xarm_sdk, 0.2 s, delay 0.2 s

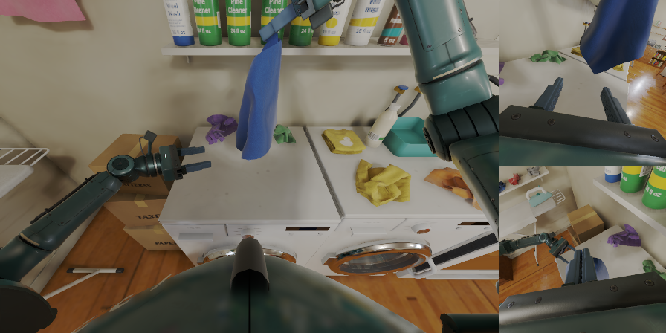R 542 -36 1310, 28 78 -56, 94 -34 0, 2. L 505 145 1004, 42 -89 -16, -90 -43 0, 66. Base. Head 0 45. Camera 111 0 1355, 71 0 -71, 0 -100 0
right.set_servo_cartesian([542.3, -35.8, 1309.7, 180.0, -55.7, 70.1])
right.set_gripper_position(15)
left.set_servo_cartesian([505.5, 145.1, 1004.4, 178.7, -80.7, -63.4])
left.set_gripper_position(511)
base.move(0.0, 0.0, 0.0)
head.move(0.0, 44.9)

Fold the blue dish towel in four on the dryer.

right.set_servo_cartesian([541.4, -35.4, 1326.1, 180.0, -55.8, 70.1])
right.set_gripper_position(0)
left.set_servo_cartesian([485.5, 113.6, 1002.8, 177.3, -81.5, -50.0])
left.set_gripper_position(480)
base.move(-0.1, -0.1, 0.0)
